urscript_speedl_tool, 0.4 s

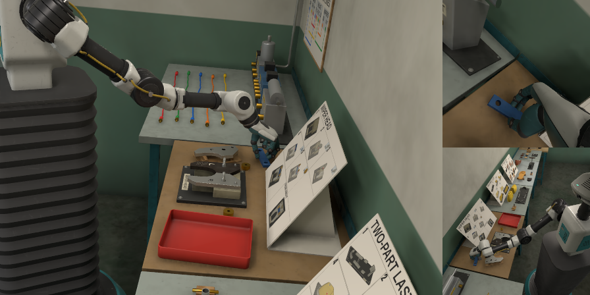R 207 746 1558, 2 100 1, 99 -2 15, 20, tips 15 29 124, 24 64 125, 6 64 125, -10 43 56, -22 42 51. Base. Camera 764, 4 42 90, 100 -9 0

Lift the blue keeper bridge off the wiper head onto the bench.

speedl(in_tool([-0.001, 0.001, 0.006, 0.00, 0.00, 0.00]), a=5)
rq_move(183)
set_thumb([-0.010, -0.094, 0.034])
set_index([0.006, 0.054, 0.016])
set_middle([0.003, 0.052, 0.019])
set_ring([0.000, 0.000, 0.000])
set_little([0.000, 0.000, 0.000])
set_base([0.000, 0.000, 0.000])
